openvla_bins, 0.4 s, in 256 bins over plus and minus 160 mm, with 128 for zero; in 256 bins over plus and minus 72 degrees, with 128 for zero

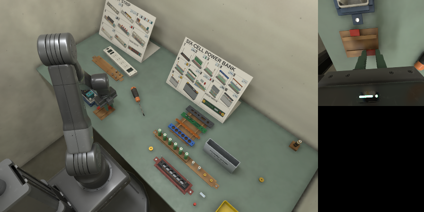R -278 5 1295, 0 54 84, 70 -60 39, 23. Base. Camera 1944, 1 -54 -84

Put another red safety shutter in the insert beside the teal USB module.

99 96 118 128 128 128 30 128 128 128
